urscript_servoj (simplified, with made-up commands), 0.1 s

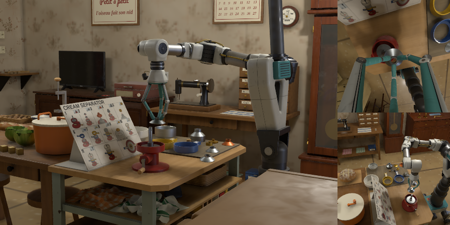R joints 105 9 -90 85 -80 93 29, 480 118 213, -1 -1 -100, -68 -73 1, 21, tips 0 -17 198, 15 9 198, -14 9 199. Torso joints 289. Base. Camera -628 1770 526, 53 -83 -14, -84 -54 1
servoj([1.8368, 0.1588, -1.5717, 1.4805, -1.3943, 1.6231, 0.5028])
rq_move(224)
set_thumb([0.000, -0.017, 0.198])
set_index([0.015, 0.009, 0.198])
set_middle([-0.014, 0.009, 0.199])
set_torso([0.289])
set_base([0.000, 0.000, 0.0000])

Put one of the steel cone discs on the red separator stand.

servoj([1.8363, 0.0651, -1.5716, 1.3774, -1.3997, 1.6171, 0.4935])
rq_move(246)
set_thumb([0.000, 0.001, 0.192])
set_index([-0.008, -0.005, 0.188])
set_middle([0.009, -0.005, 0.189])
